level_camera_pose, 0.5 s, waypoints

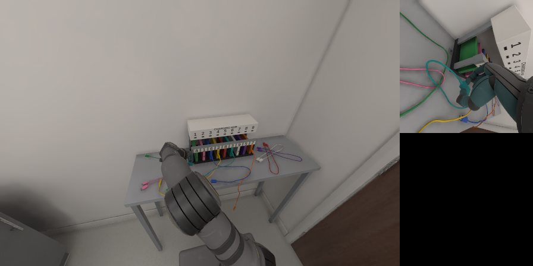R -49 563 483, 27 96 -8, 34 -2 94, 6, tips 15 26 90, 15 50 91, 5 37 53. Base. Camera 1504, 0 59 81, 100 0 0
R488641371527596492534498594006t500500500i500500500m500500500 B500500500

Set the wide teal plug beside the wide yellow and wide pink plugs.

R480637372527596509474499597000t500504498i501496498
